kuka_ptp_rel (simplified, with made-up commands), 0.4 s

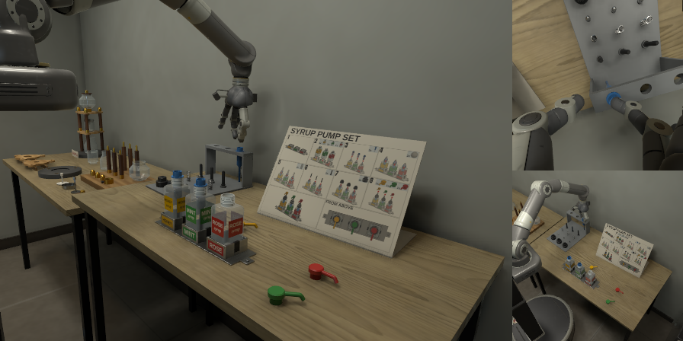R joints -30 59 -21 68 7 66 -94, 714 229 212, -1 5 -100, 16 99 4, 40, tips 0 -33 176, 30 125 157, 0 30 178, -30 124 157. Torso joints 924. Base. Camera 88 -882 381, 52 82 -23, 85 -53 3

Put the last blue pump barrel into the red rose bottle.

PTP_REL {A1 0.50, A2 7.01, A3 0.55, A4 -12.92, A5 -2.93, A6 6.31, A7 0.32}
GRIP(40.5)
